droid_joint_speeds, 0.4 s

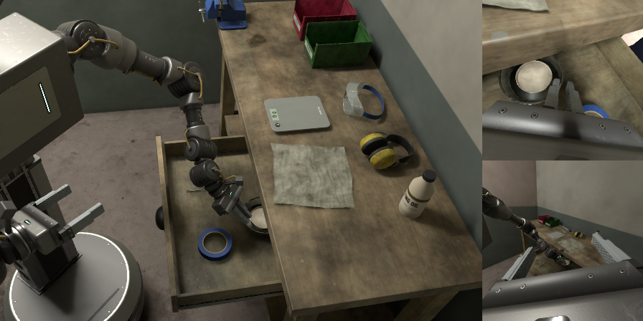R joints 54 48 -30 130 -42 15 -111, 444 -93 602, 11 99 -7, 94 -8 34, 110. L joints 29 48 -70 91 7 -48 -101, 575 372 92, 72 13 -68, 17 -98 0, 14. Torso joints 849. Camera 980 -393 1406, -32 56 -77, 82 57 6

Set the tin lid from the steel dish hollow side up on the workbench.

[0.00, 0.00, 0.00, 0.00, 0.00, 0.00, 0.00, 0.00, 0.05, -0.14, 0.01, -0.52, -0.06, 0.38, 0.03, 0.87, 0.000]
